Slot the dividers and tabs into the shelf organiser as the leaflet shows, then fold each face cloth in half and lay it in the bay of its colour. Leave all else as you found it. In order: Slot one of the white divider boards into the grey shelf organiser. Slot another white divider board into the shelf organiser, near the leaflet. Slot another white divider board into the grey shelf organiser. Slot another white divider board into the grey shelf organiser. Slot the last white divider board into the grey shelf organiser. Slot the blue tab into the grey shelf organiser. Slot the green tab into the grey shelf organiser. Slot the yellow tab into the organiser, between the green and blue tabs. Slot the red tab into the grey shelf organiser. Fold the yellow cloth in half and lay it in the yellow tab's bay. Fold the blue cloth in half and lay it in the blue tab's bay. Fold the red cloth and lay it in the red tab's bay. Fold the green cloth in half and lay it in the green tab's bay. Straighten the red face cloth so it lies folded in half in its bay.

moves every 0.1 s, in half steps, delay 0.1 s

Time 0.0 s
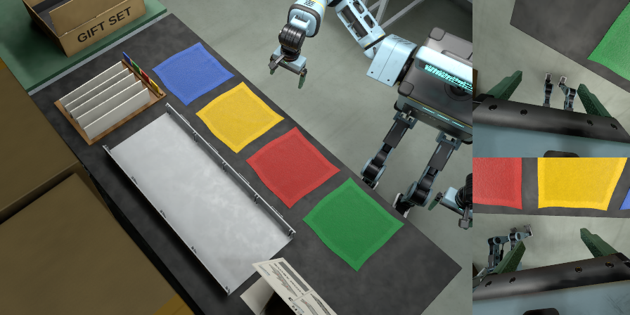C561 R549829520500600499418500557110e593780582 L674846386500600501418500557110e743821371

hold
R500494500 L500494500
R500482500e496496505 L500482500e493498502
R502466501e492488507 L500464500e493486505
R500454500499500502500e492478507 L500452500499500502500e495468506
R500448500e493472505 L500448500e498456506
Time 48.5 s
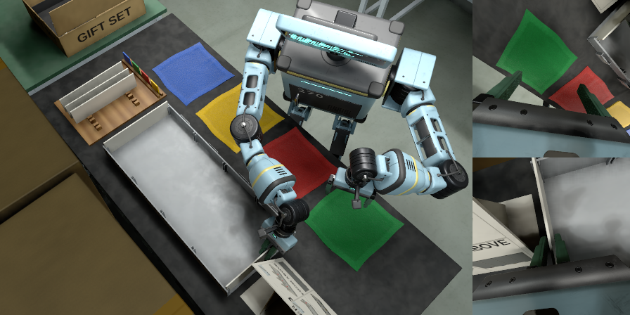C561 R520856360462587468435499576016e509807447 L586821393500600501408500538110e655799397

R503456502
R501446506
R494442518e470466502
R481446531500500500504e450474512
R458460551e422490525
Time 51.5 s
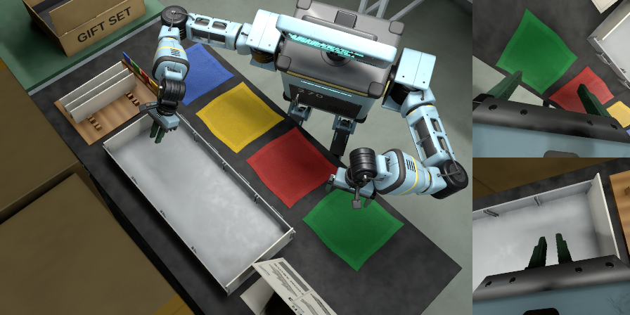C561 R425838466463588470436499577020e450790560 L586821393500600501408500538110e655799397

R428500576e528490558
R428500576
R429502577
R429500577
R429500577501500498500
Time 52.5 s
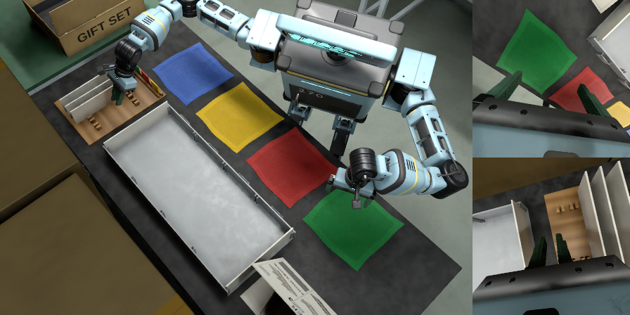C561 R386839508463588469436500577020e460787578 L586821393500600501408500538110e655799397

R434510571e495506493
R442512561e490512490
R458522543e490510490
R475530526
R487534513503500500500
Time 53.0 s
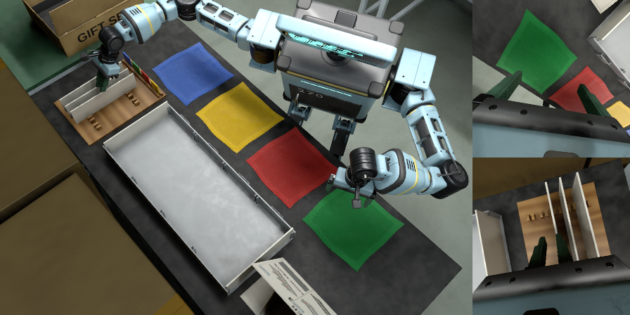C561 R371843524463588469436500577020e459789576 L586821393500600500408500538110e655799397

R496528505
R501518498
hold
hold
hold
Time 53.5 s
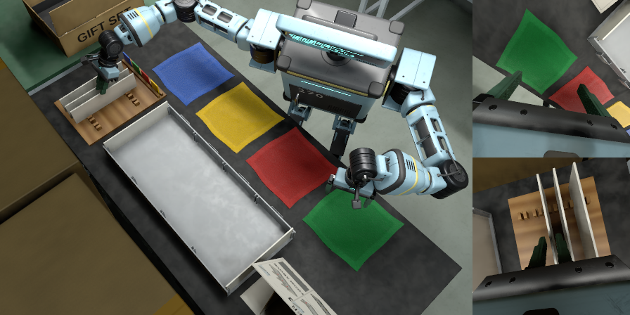C561 R370848525463588470436499577020e458789575 L586821393500600501408500538110e655799397

R500504500
R500510500
R500518500
R500524500
R500524500
R500522500
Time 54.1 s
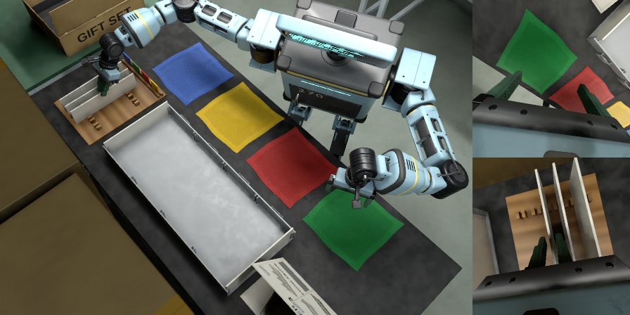C561 R370852525463588470436499577020e458790574 L586821393500600501408500538110e655799397

R500520500
R500514500
R500508500
hold
hold
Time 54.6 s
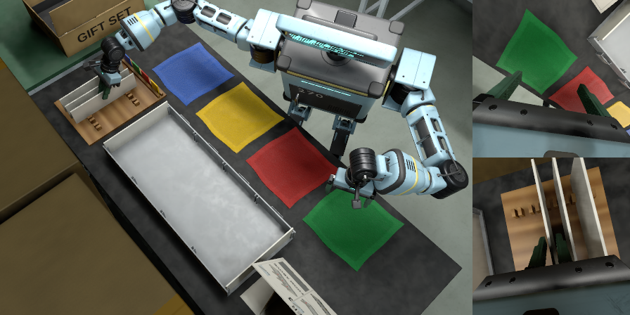C561 R370856525463588470436499577020e457790574 L586821393500600501408500538110e655799397

hold
R500500500500500500480
hold
hold
hold
hold
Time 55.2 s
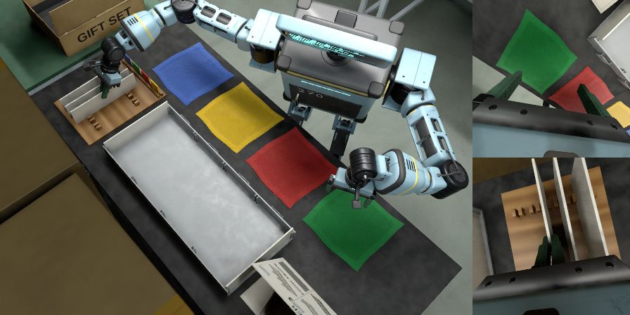C561 R371856524463588470436499577005e457790574 L586821393500600501408500538110e655799397

hold
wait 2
R499490502
R499480502
R499468502
R499458502
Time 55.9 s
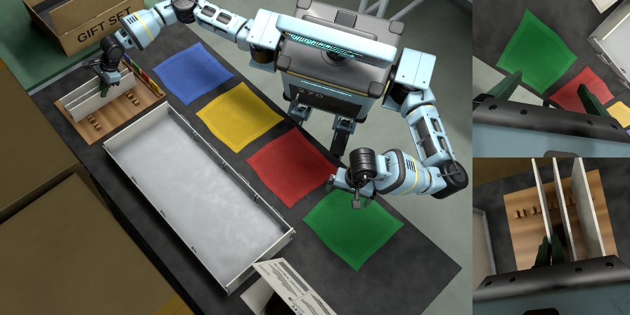C561 R370852524464588470436500577005e458790574 L586821393500600501408500538110e655799397

R502446501
R504438498
R508428493
R516422487
R529436472e507494508
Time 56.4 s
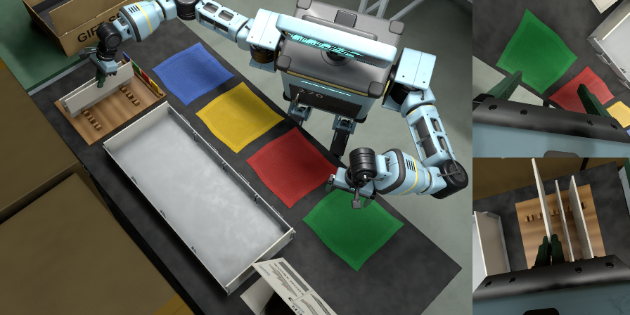C561 R372834523463588470436499577005e459787576 L586821393500600501408500538110e655799397

R542460457e505498507
R554480441e503498505
R563492433500498497500e500494500
R567498428501498496500e495496493
R567500428e491498488
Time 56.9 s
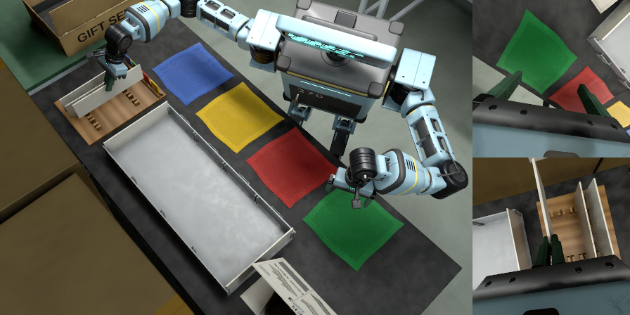C561 R387829507465589471436500576005e460786577 L586821393500600501408500538110e655799397

R567498428501500498500e490502487
R567502428
R564500428500498497500
R565502427
R564500428
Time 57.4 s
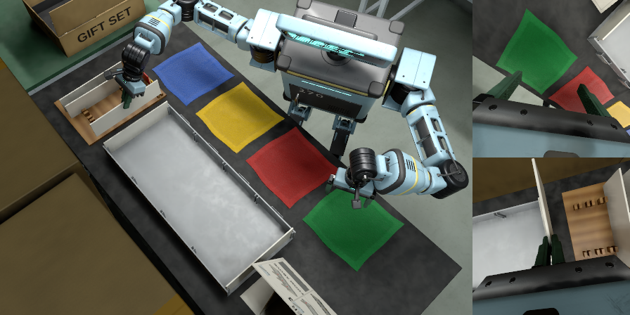C561 R405829487467590471435500576005e456787571 L586821393500600501408500538110e655799397

R565500427500500500500
R564500425
R564502425
R562502427
R562500427
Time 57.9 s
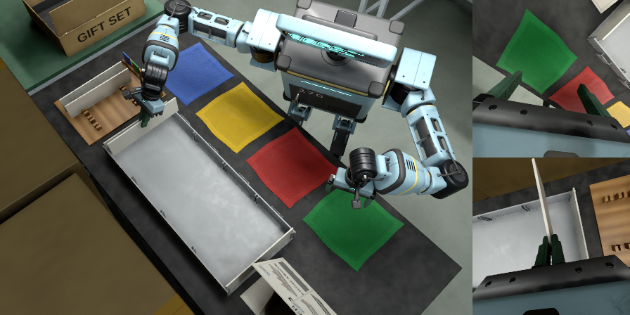C561 R422829467466590472435500576005e449790558 L586821393500600501408500538110e655799397

R565500427498500499500
R565500427
R562502427
R564500425e488518409
R565500427e493514408
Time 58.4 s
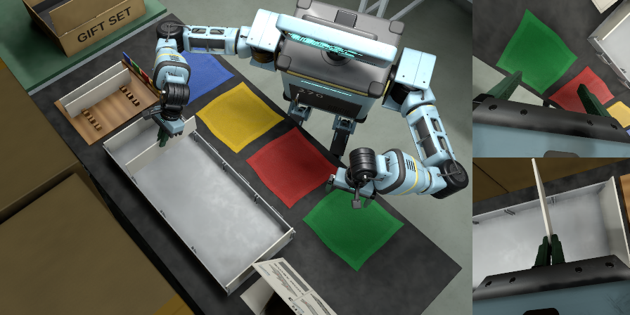C561 R439830447467590472435500576005e444797536 L586821393500600500408500538110e655799397

R565500427e499516408
R565502427e505514407
R562502427
R564500425
R565502427
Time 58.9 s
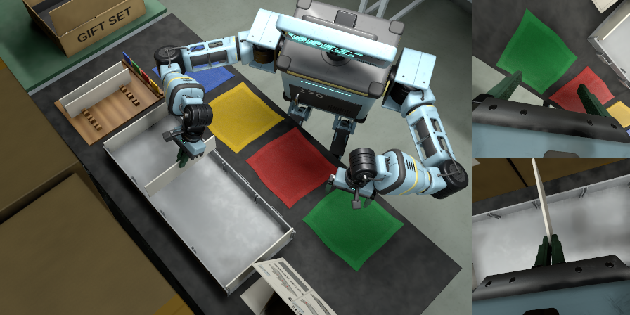C561 R456830426467590472435500576005e446800510 L586821393500600500408500538110e655799397

R564502428
R564500428498500499500
R565500427e538496413
R564502428
R562504431
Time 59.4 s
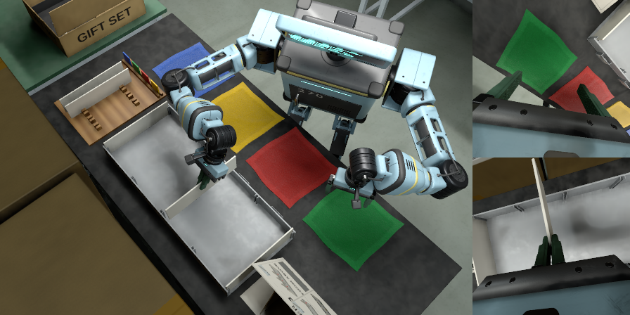C561 R474830406467590472435500576005e455801485 L586821393500600501408500538110e655799397

R558508436
R549516444
R541520454
R533522465
R524520473
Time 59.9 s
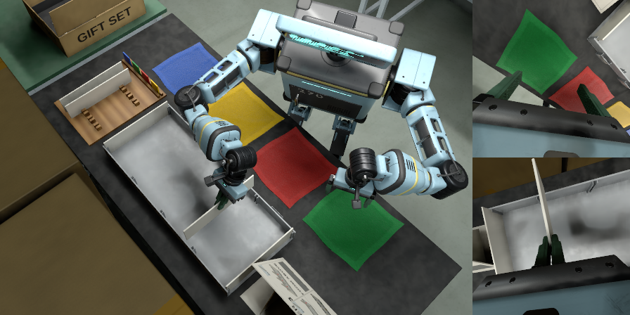C561 R486834392466590471435500576005e466803471 L586821393500600500408500538110e655799397

R516518482
R510516490
R504510495
hold
hold
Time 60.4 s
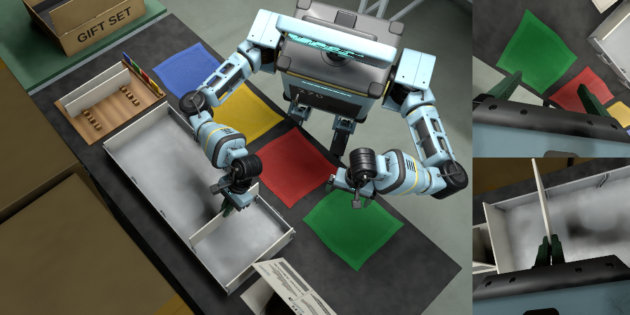C561 R488838389467590471435500576005e468805469 L586821393500600501408500538110e655799397

hold
R500502500
R499504502
R500508503503500500500
R502510501
R502510501e500498500
R502510501e499498502
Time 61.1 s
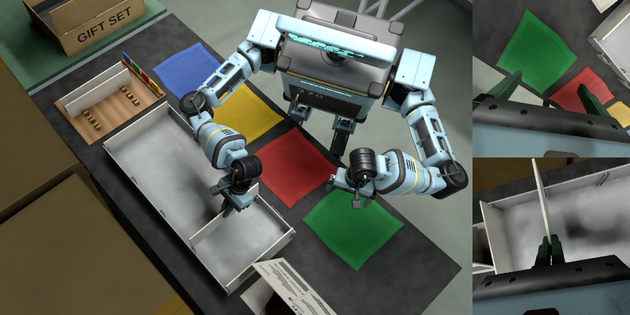C561 R488840389467590472435499576005e469805469 L586821393500600501408500538110e655799397

R500508500
R500510500
R500510500
R500508500
R500506500
